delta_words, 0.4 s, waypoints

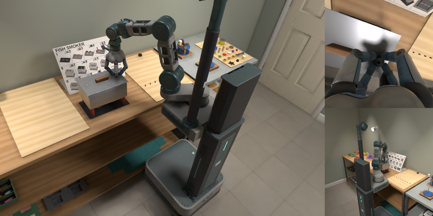R -200 856 1197, 0 100 -2, 99 0 17, 26, tips 0 -22 157, 21 0 157, 0 23 156, -24 0 157. Base. Camera 1063, 6 68 73, 100 -9 0

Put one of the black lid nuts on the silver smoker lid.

R right 1 down 1 ccw 5 open 5t500497500i503500500m500504500r496500500 B500500500
